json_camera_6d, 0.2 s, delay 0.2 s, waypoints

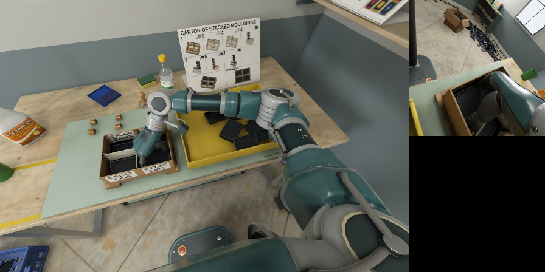R -180 80 575, 0 56 83, -67 62 -42, 55, tips 14 -2 125, 13 94 126, 6 43 74, -10 41 66, -21 39 59. Base. Camera 579, 0 -56 -83
{"arm": {"position": [-0.180, 0.080, 0.575], "rotation": [0.746, 0.551, -0.374, -0.666, 0.617, -0.420], "gripper": 0.055, "thumb": [0.014, -0.002, 0.125], "index": [0.013, 0.094, 0.126], "middle": [0.006, 0.043, 0.074], "ring": [-0.010, 0.041, 0.066], "little": [-0.021, 0.039, 0.059]}, "base": [0.000, 0.000, 0.000]}

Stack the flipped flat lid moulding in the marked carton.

{"arm": {"position": [-0.181, 0.079, 0.573], "rotation": [0.746, 0.551, -0.374, -0.666, 0.617, -0.420], "gripper": 0.039, "thumb": [0.015, 0.011, 0.125], "index": [0.014, 0.084, 0.125], "middle": [0.006, 0.043, 0.074], "ring": [-0.010, 0.041, 0.066], "little": [-0.021, 0.039, 0.059]}, "base": [0.000, 0.000, -0.001]}
